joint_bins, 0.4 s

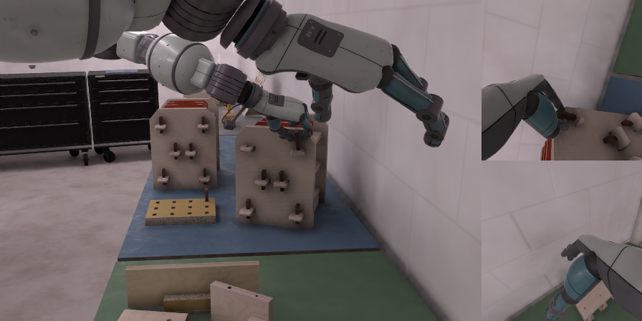R joints 117 61 -105 85 67 -40 97, 905 -433 457, 48 51 -72, 73 -69 0, 119, tips 21 -14 152, 34 129 154, 9 130 155. L joints 102 38 -104 82 23 -57 42, 945 276 278, 40 58 -71, -90 37 -21, 8, tips 21 -37 153, 24 -77 154, 9 -55 83. Torso joints 542. Base. Camera 704 -1005 565, 7 96 -26, 100 -7 -1

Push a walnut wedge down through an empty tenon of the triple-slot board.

128 128 128 128 128 128 128 255 128 128 128 128 128 128 128 128 128 129 123 123 130 114 114 124 18 128 126 128 128 129 128 128 128 133 128 128 128 128
